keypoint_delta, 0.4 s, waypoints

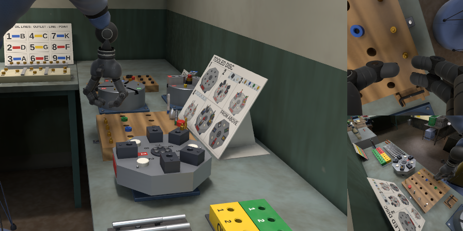R -232 443 1351, -4 100 1, -98 -4 20, 17, tips 0 -20 159, 15 19 160, -15 19 160. Camera 1356, 1 33 94, 100 -3 0

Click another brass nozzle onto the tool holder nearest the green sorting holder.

R495506503501499508500499490t500500500i500500500m500501500
